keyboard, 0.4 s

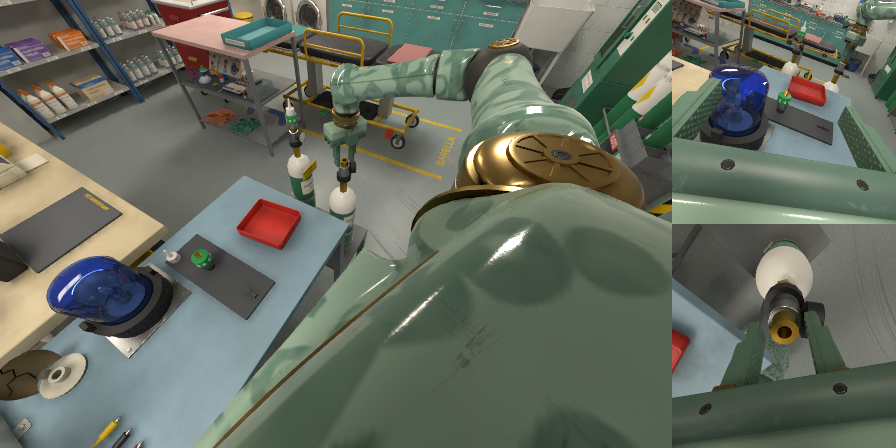R 25 446 557, 0 100 0, 88 0 48, 38. L -464 336 -40, 25 7 97, 97 -4 -25, 110. Base. Camera 574, 0 82 58, 100 0 0

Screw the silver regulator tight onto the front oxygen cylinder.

R> s1 x24
